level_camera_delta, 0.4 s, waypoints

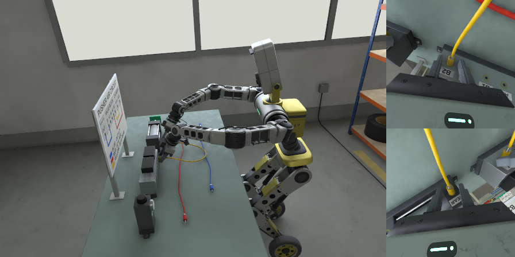R -232 820 1345, -50 78 -38, 5 -41 -91, 38. L -223 819 1180, -53 83 14, 6 20 -98, 38. Base. Camera 881, -3 49 87, 100 7 0

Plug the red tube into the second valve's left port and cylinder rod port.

R510485510500499501500 L510485495501500500500 B500500500
